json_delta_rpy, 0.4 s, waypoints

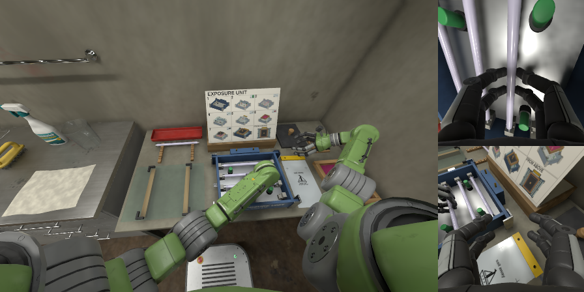R 565 -456 170, 38 66 -64, 86 -50 0, 62, tips 18 -39 146, 18 39 147, -18 39 147, -18 -39 147. L 418 -202 46, 26 0 -97, -97 0 -26, 9, tips 19 13 145, 18 -12 145, -18 -13 145, -18 13 145. Base. Camera 109 -10 769, 63 -5 -78, -8 -100 0

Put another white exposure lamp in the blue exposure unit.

{"right": {"position": {"x": 0.0, "y": 0.2, "z": 0.0}, "thumb": {"thumb_x": 0.0, "thumb_y": 0.3, "thumb_z": 0.0}, "index": {"index_x": 0.0, "index_y": -0.3, "index_z": 0.0}, "middle": {"middle_x": 0.0, "middle_y": 0.3, "middle_z": 0.0}, "ring": {"ring_x": 0.0, "ring_y": -0.1, "ring_z": 0.0}}, "left": {"position": {"x": 0.2, "y": 0.1, "z": 11.3}, "grip": 0.00, "thumb": {"thumb_x": 0.0, "thumb_y": -16.0, "thumb_z": -7.0}, "index": {"index_x": 0.0, "index_y": 24.0, "index_z": -12.0}, "middle": {"middle_x": 0.0, "middle_y": 23.0, "middle_z": -12.0}, "ring": {"ring_x": 0.0, "ring_y": -25.0, "ring_z": -12.9}}}
